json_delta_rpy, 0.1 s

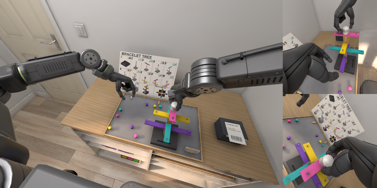R 434 -36 306, -17 -8 -98, 90 39 -18, 31, tips 12 17 105, 20 61 105, 4 61 105, -9 36 47, -18 35 42. L 435 161 299, -38 -32 -87, -64 77 -1, 17, tips 13 -19 105, 13 -61 106, 5 -36 62, -8 -34 56, -18 -33 50. Base. Camera 130 22 673, 65 17 -74, 26 -97 0

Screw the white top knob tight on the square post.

{"right": {"position": {"x": -0.2, "y": -0.3, "z": 0.6}, "rotation": {"roll": -0.3, "pitch": 0.2, "yaw": 10.9}, "grip": 0.51, "index": {"index_x": 0.0, "index_y": -1.1, "index_z": 0.0}, "little": {"little_x": 1.0, "little_y": -2.0, "little_z": 1.0}}}
